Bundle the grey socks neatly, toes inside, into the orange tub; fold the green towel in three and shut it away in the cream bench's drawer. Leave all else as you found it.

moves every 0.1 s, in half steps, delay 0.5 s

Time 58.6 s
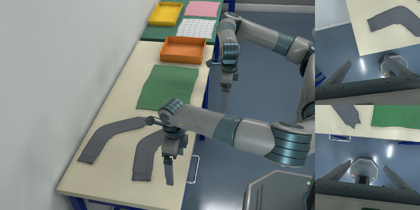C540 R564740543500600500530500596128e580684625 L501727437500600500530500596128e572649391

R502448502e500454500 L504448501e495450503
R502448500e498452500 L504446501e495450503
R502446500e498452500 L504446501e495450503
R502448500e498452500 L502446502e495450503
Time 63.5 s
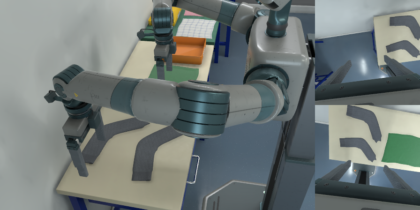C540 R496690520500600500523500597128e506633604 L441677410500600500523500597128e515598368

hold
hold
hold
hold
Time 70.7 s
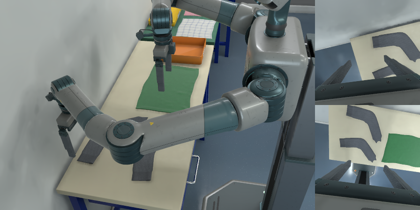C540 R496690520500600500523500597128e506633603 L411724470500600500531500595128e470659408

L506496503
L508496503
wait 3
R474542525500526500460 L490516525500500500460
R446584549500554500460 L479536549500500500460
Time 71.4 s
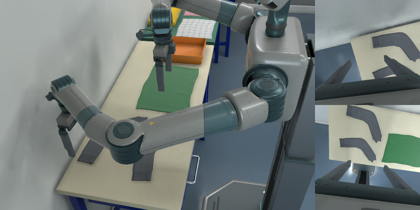C540 R496690520500600500523500597128e506633603 L411724470500600500532500595128e469659408

R425618570500574500460 L470552570500502500460e479522590
R418624577500578502460 L465554574500502502460
R420624575500578502460 L468556570500504502460
R423622572500578502475 L473560559500502502483
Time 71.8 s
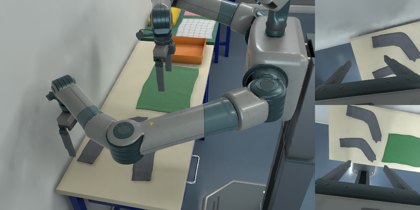C540 R495691520500600500524500597128e506633603 L411724470500600500531500595128e470659408

R423622570500580502500 L482564544
R424624566500576502500e514572518 L487564531
R437626556502562502500 L493566517
R454626540502546502500 L499566508
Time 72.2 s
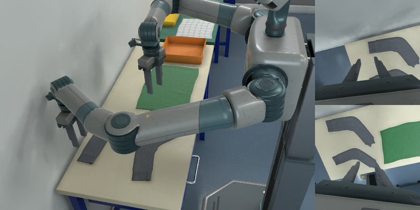C540 R482711532501600500562499579049e508644611 L405733482501600500532500595041e467662420

R474628523501526504500 L502568500
R489620508 L502562500
R498582502 L502542498
R502540500500500502500
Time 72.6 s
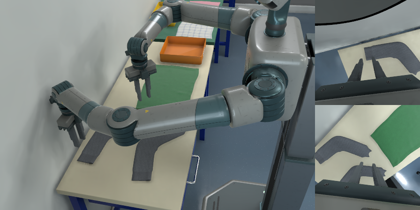C540 R468733544501600499591499542035e511658616 L402744490501600500533500594035e466668433

hold
L504498499
hold
hold
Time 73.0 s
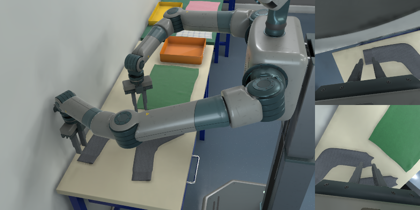C540 R464755548501600500596499527035e512670616 L401756490501600500533500594035e467675436

hold
R502496498
hold
L502496498
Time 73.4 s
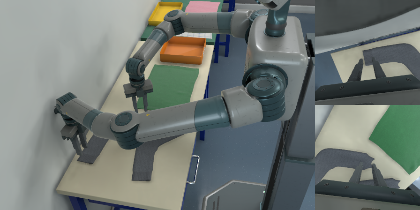C540 R464758548500600500596500527035e513674616 L401758490500600500533500594035e467676437

hold
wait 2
R504522499 L506522499
R505546497500502500500 L510546497500498500500
R507564495 L512564498500496500500e507534519
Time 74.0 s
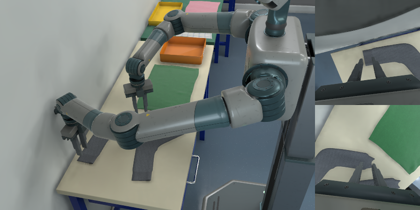C540 R464758548500600500596500527035e513673616 L401758490500600500533500594035e467676437

R505562497 L510562497500494502500e505530519
R504552499 L508550497
R504536499 L504536499
R504520501 L504520499
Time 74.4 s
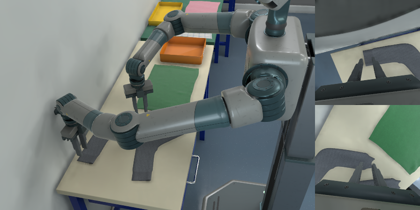C540 R464760548500600500596500527035e513674615 L401760490500600500533500594035e467677437

R502508500
R502506500500500500497
R502506500500500500509
hold
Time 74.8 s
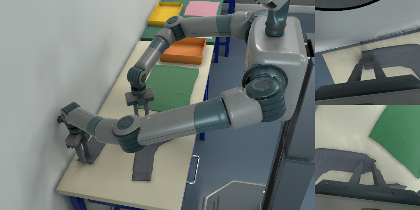C540 R464770547500600500596500526035e513680614 L403770490500600500530500595035e468682438

hold
hold
hold
R502504500500500498490 L504506499500500498490
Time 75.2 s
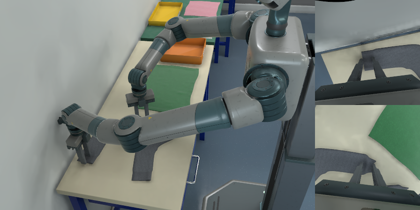C540 R464771547499600500596501526032e513682613 L403771490499600500530500595035e469683439

R502504500500500498490 L504504499500500498490
R504504501500502498490 L504504499500500498490
R504502501500502498490 L504504499500500500490
R504502501500500498491 L504504499500500500491
R504502501500500498493 L504502499500500500492
L504502499500500500495
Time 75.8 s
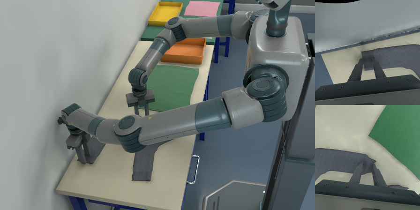C540 R464771547499600500596501526027e513682613 L403771490499600500530500595028e469683439

R504502503500500500495
hold
hold
hold
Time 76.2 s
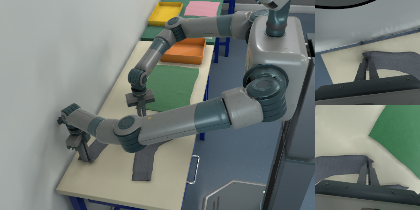C540 R464771547499600500597501526007e513682613 L403771490500600500530500595010e469683439

R504478499 L514474498500500500490
R505454495 L526444500
R505434491 L536418501
R510428489 L547412499
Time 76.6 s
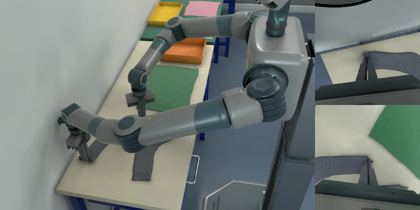C540 R464771547499600500597501526002e513682613 L403771490500600500530500595005e469683439

R518430486 L564422491500496498500e498464441
R528436486500498498500 L582440482500492498500e502472432
R549450481500492498500 L597462472500488498500e512484415
R568466480500484498500e503480510 L607480461500486498500e519498412
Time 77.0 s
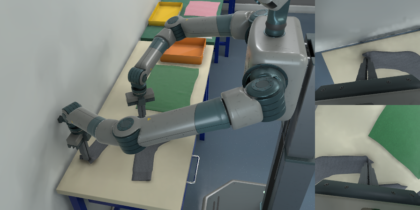C540 R464768547499600499597501526002e513680614 L404768490499600500530500595004e468681435

R582482476500480500500 L614492456501484496500e523504414
R586490476500480500500 L616496454501482496500e526506419
R590496479500482498500 L616500456501482496500e527508425
R590500479500482498500 L616500456500484498500e528506429
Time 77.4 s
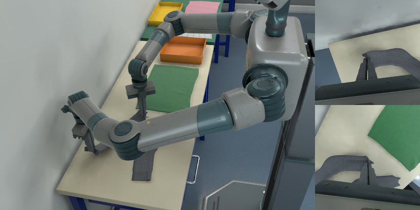C540 R467756544499600500597501526002e512674615 L414754489499600500528501596004e468675423

R590500479500482498500 L616500456500484498500
R584500480500484498500 L609498457500484498500
R561498487500488498500 L577498469
hold
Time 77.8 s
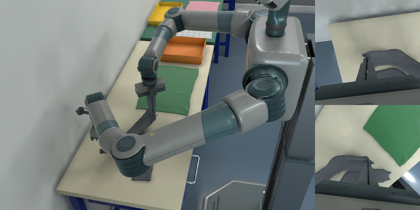C540 R479752540499600500593501536002e513671618 L433752482499600500519500598004e472674406

L512498498
R502500500 L504500503498498498500
hold
hold
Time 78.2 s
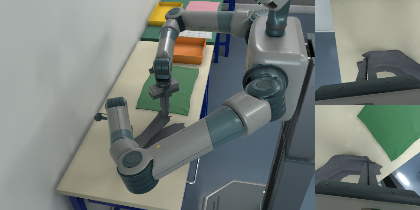C540 R495752537500600500589500546002e514672618 L452752474498600500509500600004e477675393

hold
hold
hold
R504500503
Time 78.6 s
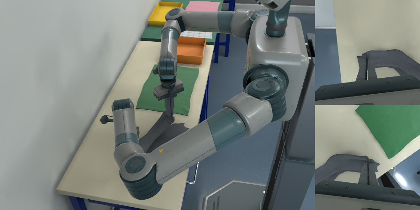C540 R498752536500600500588500548002e514673618 L457752472500600500507500600004e479675390

L502498500
hold
hold
R515516492 L515514492
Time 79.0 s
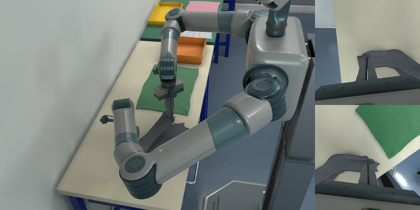C540 R499752535500600500588500548002e514673618 L457752472500600500507500600004e479675391

R529534484 L529532484
R537548479 L539548479
R537548479 L537550481
R533546483 L533548485
R528546486 L526544486
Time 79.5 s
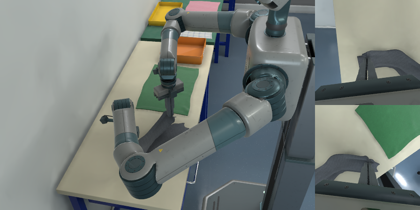C540 R499752536500600500588500548002e514673618 L457752472500600500507500600004e479675391

R524544489 L522542489
R520540491 L520540491
R515528494 L515528494
hold
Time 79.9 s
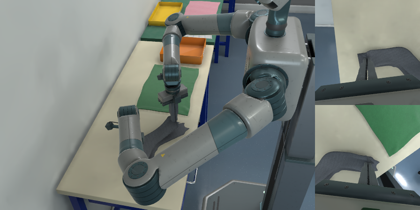C540 R504759533500600500588500548002e514679616 L462759469500600500507500600004e481679387

hold
hold
hold
hold
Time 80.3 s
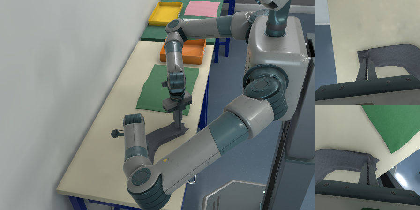C540 R508767530500600500588500548002e514685613 L466767467500600500507500600004e484684385

L502498502
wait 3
R506498503500500502540 L502498498500500500540
R511498506500500502540 L501498492500500500540
R519498511500500500529 L501498482500500500530
R526498516 L500496472e509486477
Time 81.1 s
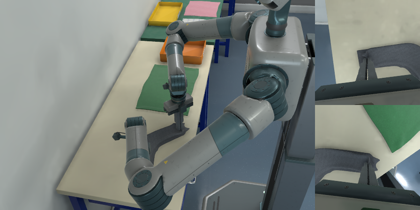C540 R509769530500600500588500548002e515687613 L467769466500600500507500600004e484685385

R534498517 L501496464
R536498519 L500496462
R534494517e512496518 L500496462
R526486516e508488517 L500492462
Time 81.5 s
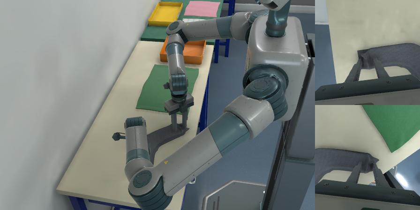C540 R510769530500600500588500548044e515687613 L467769466500600500507500600047e485685385

R505468505e495474507 L498478457
R484454496 L495462453
R475450490 L493450449
R475458490 L495450453
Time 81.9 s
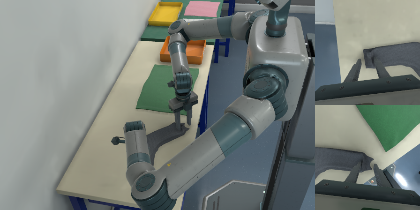C540 R515769533500600500588500548049e517688616 L466769459500600500507500600048e487682380

R485474494 L497462467
hold
hold
hold
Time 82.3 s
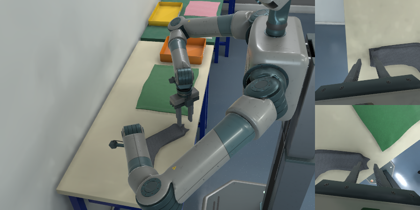C540 R515763534500600500588500548048e517684618 L465765452500600500507500600048e491679374

hold
hold
hold
R501532494497496506496
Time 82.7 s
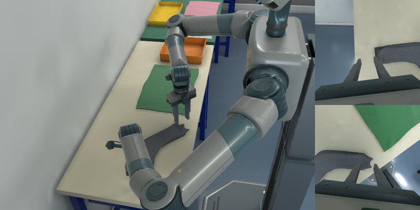C540 R512759533500600500588500548048e515680616 L464759446500600500507500600048e494675368

R498562488494492511500
R497572490
R497556493495496507500
R500532498
R502514500
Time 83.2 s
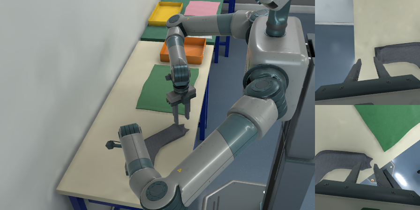C540 R512759533500600500588500548048e515680616 L464759446500600500507500600048e494675368

hold
hold
hold
R502504500500500500490
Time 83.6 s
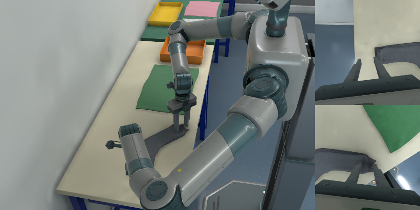C540 R511771531495600497586505551044e517688616 L464759446500600500507500600048e494675368

R502504500500500500490
R502504500500500500490
R502504500498500500490
R504504503498500500490
R504504503500500500490
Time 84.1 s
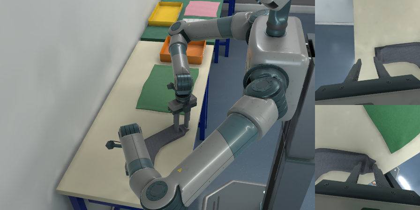C540 R511771531495600497586506551044e518689616 L464759446500600500507500600048e494675368

R504504503500500500490
hold
hold
hold
